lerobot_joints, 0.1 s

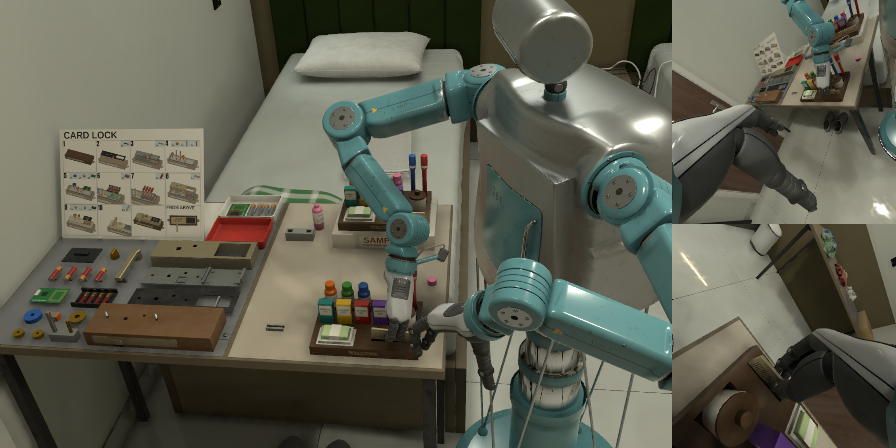R joints 85 25 -120 120 28 -55 51, 364 -42 856, 17 -22 -96, 43 89 -13, 2, tips 15 36 124, 24 54 125, 7 52 126. L joints 44 75 -21 118 104 -77 -26, 395 305 1102, 1 0 -100, -47 88 -1, 96, tips 15 12 123, 21 -106 124, 4 -106 125. Torso joints 348. Base. Camera 728 971 1854, -21 -80 -55, -95 31 -9
{"right_j1.pos": 85.4, "right_j2.pos": 25.3, "right_j3.pos": -119.8, "right_j4.pos": 120.2, "right_j5.pos": 28.2, "right_j6.pos": -54.8, "right_j7.pos": 50.8, "right_grip.pos": 2, "right_thumb_x.pos": 15.2, "right_thumb_y.pos": 36.2, "right_thumb_z.pos": 124.1, "right_index_x.pos": 23.8, "right_index_y.pos": 53.6, "right_index_z.pos": 124.9, "right_middle_x.pos": 7.1, "right_middle_y.pos": 52.5, "right_middle_z.pos": 125.7, "left_j1.pos": 43.6, "left_j2.pos": 75.4, "left_j3.pos": -21.0, "left_j4.pos": 117.9, "left_j5.pos": 104.3, "left_j6.pos": -77.4, "left_j7.pos": -26.0, "left_grip.pos": 100, "left_thumb_x.pos": 15.2, "left_thumb_y.pos": 12.0, "left_thumb_z.pos": 123.1, "left_index_x.pos": 21.2, "left_index_y.pos": -105.7, "left_index_z.pos": 124.2, "left_middle_x.pos": 4.1, "left_middle_y.pos": -106.2, "left_middle_z.pos": 125.3, "t1.pos": 348.1, "forward.pos": 0.0, "left.pos": 0.0, "turn_left.pos": 0.0}

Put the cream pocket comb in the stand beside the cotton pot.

{"right_j1.pos": 84.9, "right_j2.pos": 25.5, "right_j3.pos": -119.7, "right_j4.pos": 120.0, "right_j5.pos": 27.5, "right_j6.pos": -54.3, "right_j7.pos": 50.9, "right_grip.pos": 0, "right_thumb_x.pos": 15.4, "right_thumb_y.pos": 40.4, "right_thumb_z.pos": 122.7, "right_index_x.pos": 23.5, "right_index_y.pos": 52.2, "right_index_z.pos": 124.4, "right_middle_x.pos": 6.7, "right_middle_y.pos": 49.7, "right_middle_z.pos": 124.3, "left_j1.pos": 43.6, "left_j2.pos": 75.4, "left_j3.pos": -21.0, "left_j4.pos": 117.9, "left_j5.pos": 104.3, "left_j6.pos": -77.4, "left_j7.pos": -25.9, "left_grip.pos": 100, "left_thumb_x.pos": 15.2, "left_thumb_y.pos": 12.0, "left_thumb_z.pos": 123.1, "left_index_x.pos": 21.2, "left_index_y.pos": -105.7, "left_index_z.pos": 124.2, "left_middle_x.pos": 4.1, "left_middle_y.pos": -106.2, "left_middle_z.pos": 125.3, "t1.pos": 348.1, "forward.pos": 0.0, "left.pos": 0.0, "turn_left.pos": 0.0}
